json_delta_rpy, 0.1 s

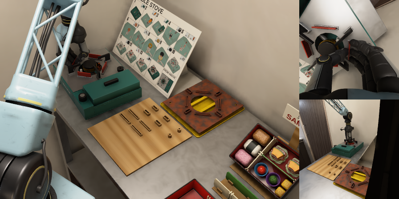R 693 462 102, -1 4 -100, -38 92 4, 0, tips 0 -12 176, 30 10 178, 0 10 178, -30 9 178. Camera -116 -457 969, 61 41 -68, 56 -83 1

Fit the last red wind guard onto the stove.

{"arm": {"middle": {"middle_x": 0.0, "middle_y": 1.1, "middle_z": 1.1}, "ring": {"ring_x": 0.0, "ring_y": 1.3, "ring_z": 1.1}}}
